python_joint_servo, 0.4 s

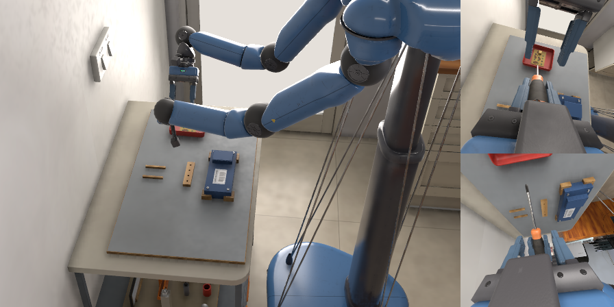R joints 22 24 73 40 -106 81, 557 -256 204, 5 65 -76, -100 8 0, 56. L joints -27 37 45 44 -69 -78, 567 -190 186, -6 -70 -71, -100 6 3, 32. Torso joints 829. Base. Camera 376 1392 1468, 1 -74 -67, -100 -1 0
right.servo_j([0.378, 0.415, 1.268, 0.701, -1.850, 1.415])
right.gripper.move(0.056)
left.servo_j([-0.465, 0.652, 0.777, 0.771, -1.206, -1.357])
left.gripper.move(0.032)
torso.move(0.829)
base.move(0.000, 0.000, 0.000)

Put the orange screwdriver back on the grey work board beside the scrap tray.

right.servo_j([0.369, 0.430, 1.245, 0.715, -1.837, 1.424])
left.servo_j([-0.460, 0.667, 0.731, 0.794, -1.184, -1.429])
left.gripper.move(0.000)
